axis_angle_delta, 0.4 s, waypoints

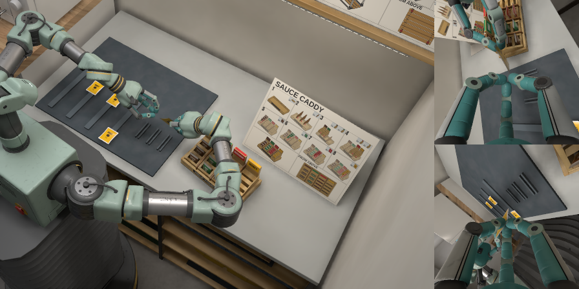R 489 -171 188, 8 72 -69, -95 -16 -27, 0, tips 0 -11 146, 6 4 146, -5 4 147. L 478 -82 198, 31 -67 -67, -95 -23 -21, 3, tips 0 12 144, 7 -4 142, -7 -4 142. Base. Camera -289 -754 1575, 48 26 -84, 58 -81 9

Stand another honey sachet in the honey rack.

right position: -1.6 -11.0 -0.2; rotation: -0.91 0.07 -0.41 20.5; thumb: 0.0 1.1 -0.6; index: -1.4 -0.8 -0.9; middle: 1.6 -1.0 -1.1
left position: -0.7 5.7 0.8; rotation: -0.16 0.70 0.69 28.6; gripper: 5.9; thumb: 0.0 2.7 0.2; index: 2.5 -1.5 0.5; middle: -2.6 -1.5 0.5
base: 0.0 0.0 0.0
